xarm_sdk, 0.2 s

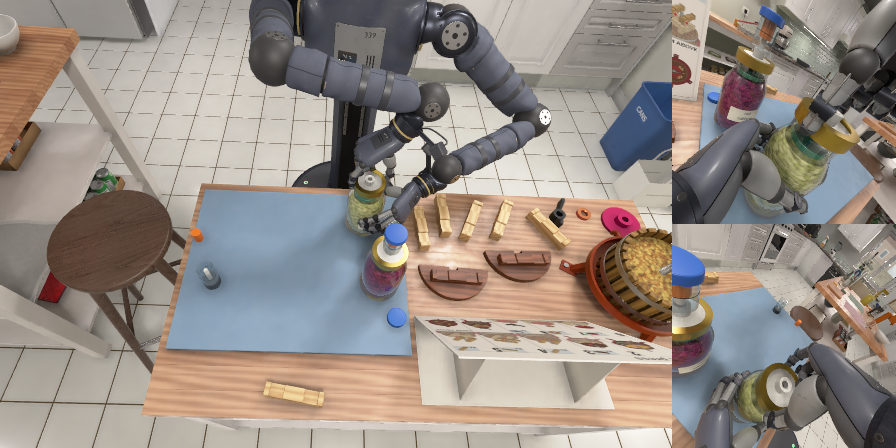R 450 73 195, 1 0 -100, 40 -92 0, 48, tips 16 4 125, 16 89 125, 6 45 63, -10 43 56, -22 42 51. L 452 76 95, -2 -91 -41, -100 3 0, 88, tips 15 8 124, 21 -96 126, 4 -95 125, -12 -95 121, -28 -90 109. Base. Camera 999 43 874, -53 -4 -85, -14 99 4
right.set_servo_cartesian([450.0, 73.4, 194.8, -180.0, -0.4, 23.5])
right.set_gripper_position(421)
right.move_thumb(16.3, 4.3, 124.7)
right.move_index(15.8, 89.0, 125.2)
right.move_middle(6.1, 44.7, 63.2)
right.move_ring(-10.1, 42.6, 55.8)
right.move_little(-21.9, 42.0, 50.8)
left.set_servo_cartesian([452.4, 76.2, 95.0, -179.9, -65.7, -91.6])
left.set_gripper_position(781)
left.move_thumb(14.9, 7.7, 124.2)
left.move_index(21.1, -95.7, 125.6)
left.move_middle(4.1, -95.4, 125.2)
left.move_ring(-12.2, -95.4, 121.5)
left.move_little(-27.6, -89.9, 108.8)
base.move(0.0, 0.0, 0.0)

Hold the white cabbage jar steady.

right.set_servo_cartesian([449.2, 75.4, 194.6, -180.0, -0.4, 22.8])
right.set_gripper_position(445)
right.move_thumb(15.2, 1.7, 124.7)
right.move_index(15.8, 91.0, 125.2)
right.move_middle(6.1, 44.8, 63.2)
right.move_ring(-10.3, 42.8, 55.5)
right.move_little(-21.3, 41.2, 51.6)
left.set_servo_cartesian([452.2, 76.6, 94.8, -180.0, -65.8, -91.5])
left.set_gripper_position(648)
left.move_thumb(13.3, -30.9, 126.2)
left.move_index(20.5, -74.6, 126.2)
left.move_middle(4.1, -78.6, 124.0)
left.move_ring(-12.5, -88.3, 122.3)
left.move_little(-27.5, -89.7, 108.9)
base.move(-0.2, 0.0, 0.0)
